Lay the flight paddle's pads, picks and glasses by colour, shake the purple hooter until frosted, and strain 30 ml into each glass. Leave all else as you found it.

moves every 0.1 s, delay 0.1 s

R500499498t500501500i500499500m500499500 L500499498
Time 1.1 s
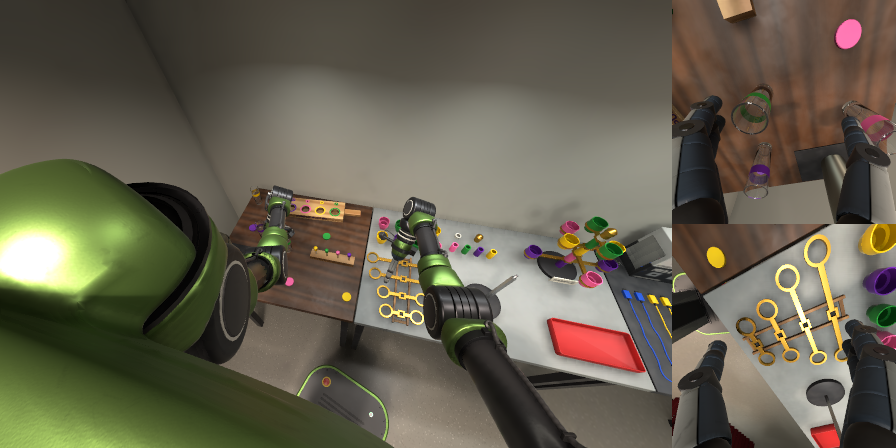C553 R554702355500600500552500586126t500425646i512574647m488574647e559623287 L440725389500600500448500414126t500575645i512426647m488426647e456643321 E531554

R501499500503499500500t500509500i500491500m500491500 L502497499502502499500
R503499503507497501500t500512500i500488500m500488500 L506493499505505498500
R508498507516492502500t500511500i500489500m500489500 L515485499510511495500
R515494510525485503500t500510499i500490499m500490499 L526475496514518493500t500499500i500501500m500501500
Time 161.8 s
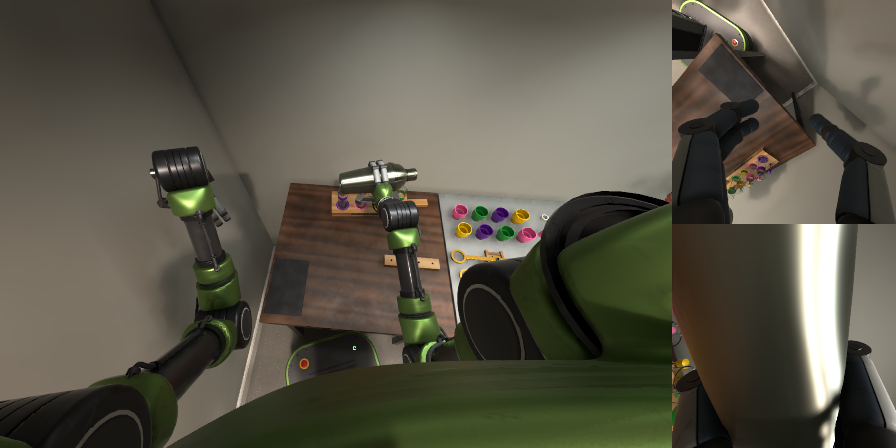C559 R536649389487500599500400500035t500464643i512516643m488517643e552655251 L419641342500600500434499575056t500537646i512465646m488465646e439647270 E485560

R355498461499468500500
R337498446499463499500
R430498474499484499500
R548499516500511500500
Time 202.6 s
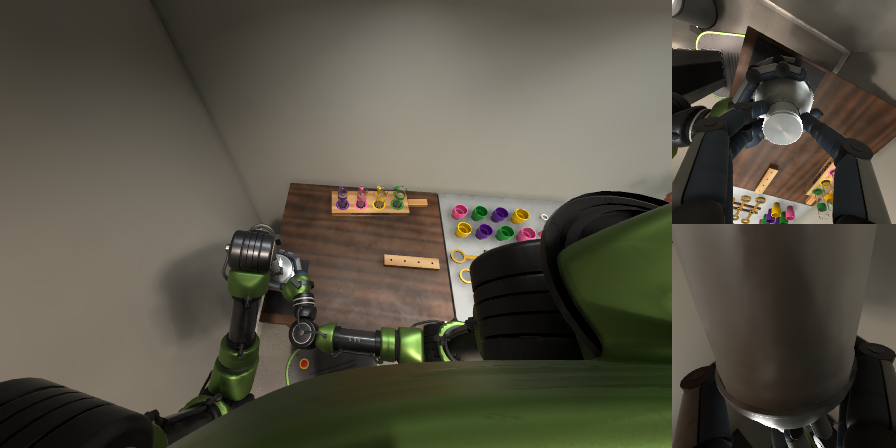C559 R452676321426500568432500426054t500463645i512540646m488529645e564655260 L457664316501600500473500596032t500525646i512476647m488475647e444656229 E485560

Rt500508500i500489500m500501501 Lt500459475i500533485m500534484
Rt500506500i500490500m500502501 L501497499i500532485
Rt500506500m500502500 L501495499i500533485m500535484
L501492499t500461477
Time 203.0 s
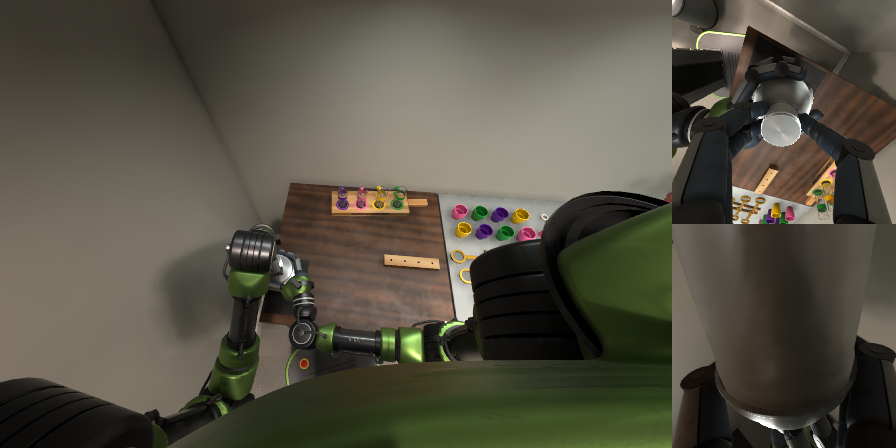C559 R452676321427500568432500427056t500462645i512541646m488530646e564655260 L457664316501600499473501596028t500522644i512477646m488476646e444656229 E485560

Rt500508499i500489500m500499500 L500489499
Rt500512498i500486499m500497499 L500487499
Rt500514498i500484499m500495500 L500486499
Rt500512498i500486499m500497499 L500488499
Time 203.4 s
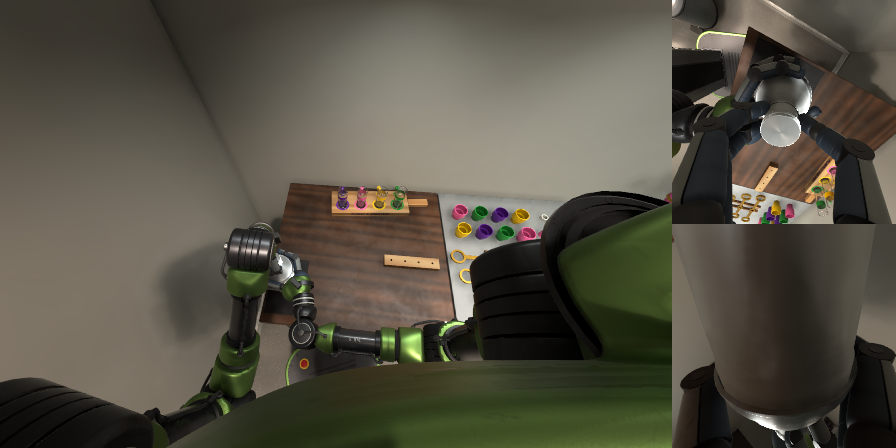C559 R452676321427500568432500427055t500463645i512540646m488530646e564655260 L457661316501600500473500596028t500522644i512477646m488476646e444656231 E485560

Rt500510499i500488500m500499500 L500485499
Rt500507499i500490500m500502500 L500477499
Rt500505500i500491500m500503501 L500466499
Rt500504500i500492500m500504501 L501461499
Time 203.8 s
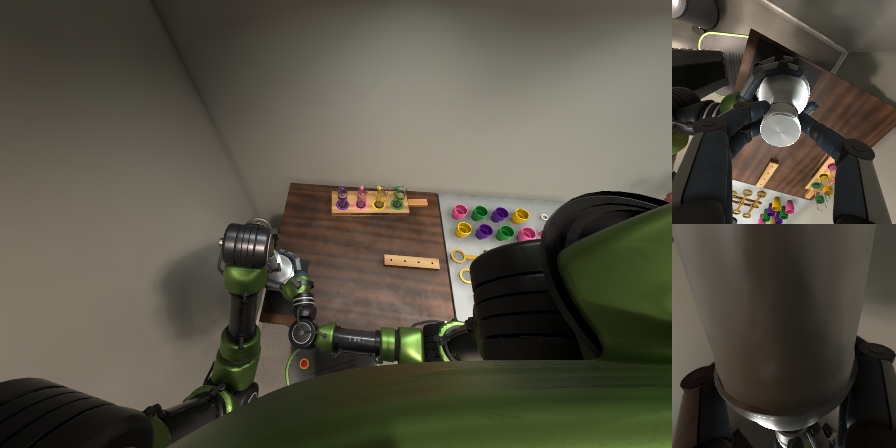C559 R452676321426500568432500426055t500463645i512540646m488529646e564655260 L457655316501600500473500596028t500522644i512477646m488476646e445656234 E485560

Rt500506500i500491500m500502500 L501464499
Rt500510499i500488500m500498500 L501474499t500462478m500536483
Rt500515498i500484499m500494499
Rt500516497i500483498m500493499
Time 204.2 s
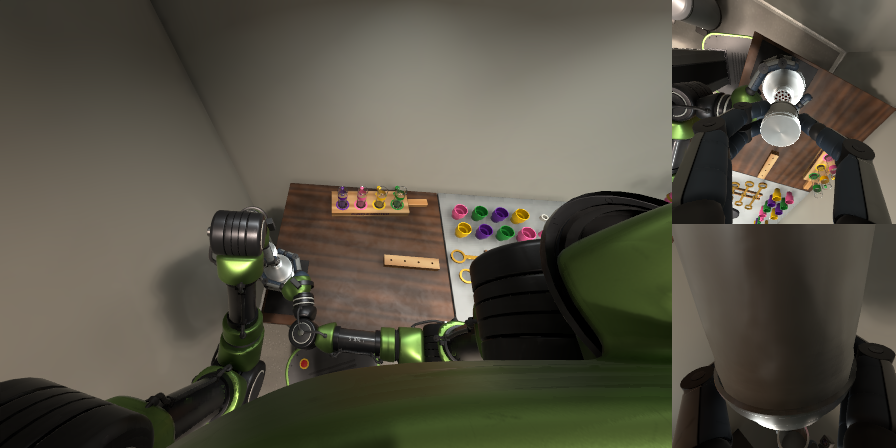C559 R452676321426500568432500426056t500462645i512540646m488531646e564655260 L457644316501600500473500596028t500522644i512477646m488476646e448655244 E485560

Rt500514498i500485499m500496499
Rt500510499i500488500m500501500
Rt500507499i500490500m500503500
Rt500505499i500493500
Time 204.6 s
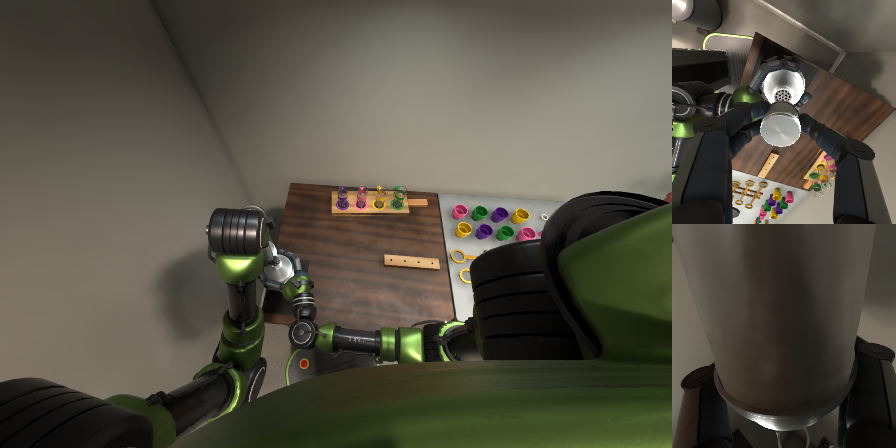C559 R452676321426500568432500426054t500463645i512540646m488529646e564655260 L457644316501600500473500596028t500522644i512477646m488476646e448655246 E485560

Rt500502500i500497500m500499500
Rt500501500i500501500m500499500
Rt500499500i500501500m500501500 L500499499
Rt500498500i500502500m500503500
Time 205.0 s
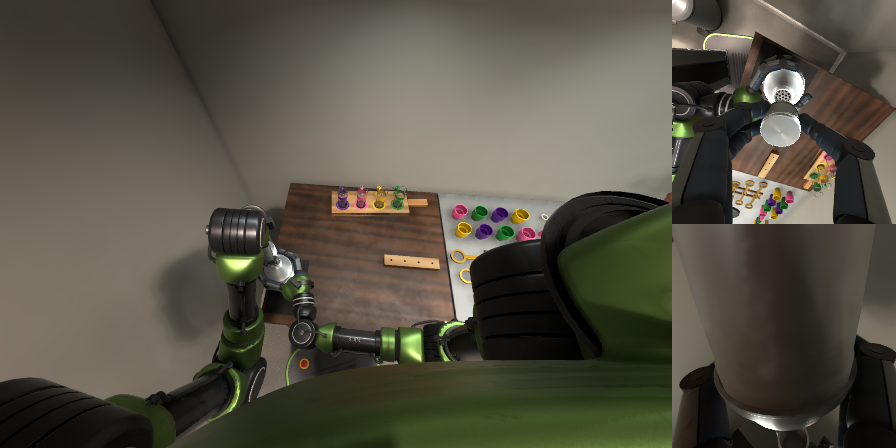C559 R452676321426500568432500426057t500461645i512542646m488530646e564655260 L457644316501600500473500596028t500522644i512477646m488476646e448655246 E485560

Rt500497500i500503500m500504500
Rt500489500i500511500m500516501
Rt500488500i500512500
Rt500491500i500511500m500512500
